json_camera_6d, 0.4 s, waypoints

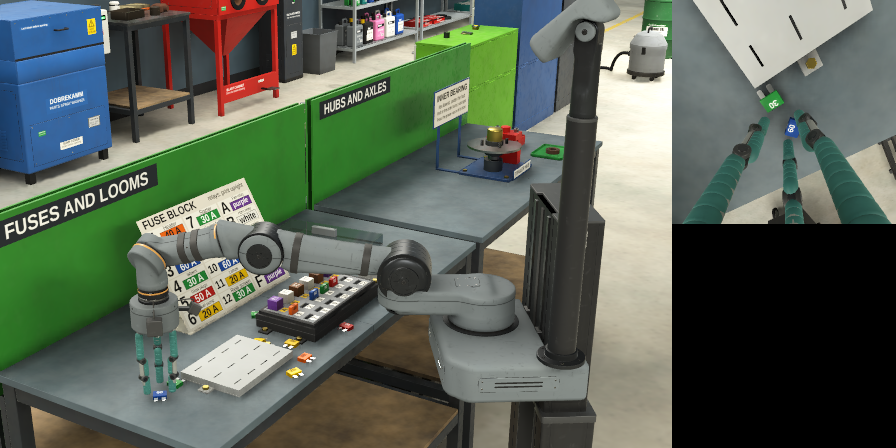R -381 343 2044, 0 94 33, 94 11 -33, 45. Base. Camera 1875, 0 -94 -35
{"arm": {"position": [-0.381, 0.343, 2.044], "rotation": [0.345, -0.312, 0.885, 0.939, 0.114, -0.325], "gripper": 0.045}, "base": [0.000, 0.000, 0.000]}

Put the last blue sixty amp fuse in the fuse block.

{"arm": {"position": [-0.382, 0.354, 2.048], "rotation": [0.343, -0.311, 0.886, 0.939, 0.118, -0.323], "gripper": 0.004}, "base": [0.000, 0.000, 0.000]}
